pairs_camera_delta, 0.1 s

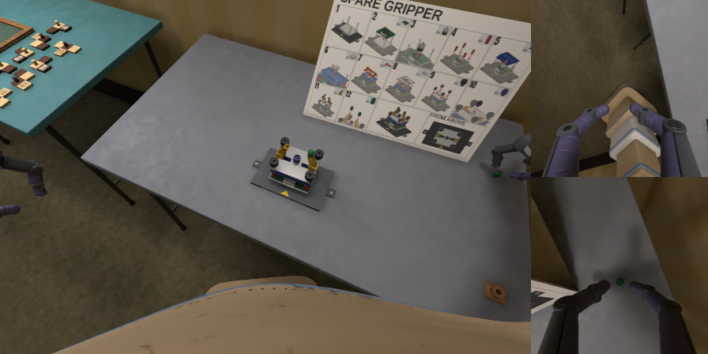R 648 -23 681, 19 34 92, 65 66 -38, 27, tips 0 -22 146, 0 22 147. L -421 38 440, 0 50 87, 67 -64 37, 29, tips 0 23 146, 0 -22 146. Base. Head -5 60. Camera 619, 0 -50 -87

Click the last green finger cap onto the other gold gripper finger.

R: position x=+0 y=+7 z=+12 rotation rx=+0.3 ry=-0.1 rz=-0.2 grip=-1 thumb thumb_x=+0 thumb_y=+0 thumb_z=+0 index index_x=+0 index_y=-1 index_z=+0 | L: position x=+0 y=+0 z=+0 grip=+1 thumb thumb_x=+0 thumb_y=+0 thumb_z=+0 index index_x=+0 index_y=+0 index_z=+0
